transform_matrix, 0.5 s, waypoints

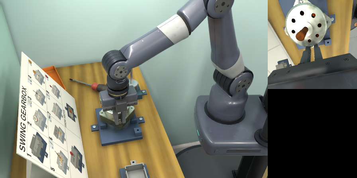R 476 183 84, -1 -1 -100, -96 -29 1, 13. Base. Camera 417 885 791, 1 -77 -63, -100 0 -1
matrix: 0.289 -0.957 -0.005 0.476 -0.957 -0.289 -0.007 0.183 0.005 0.007 -1.000 0.084; gripper: 0.013
base: 0.000 0.000 0.000

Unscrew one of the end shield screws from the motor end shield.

matrix: 0.043 -0.999 -0.004 0.477 -0.999 -0.043 -0.007 0.184 0.006 0.004 -1.000 0.084; gripper: 0.006
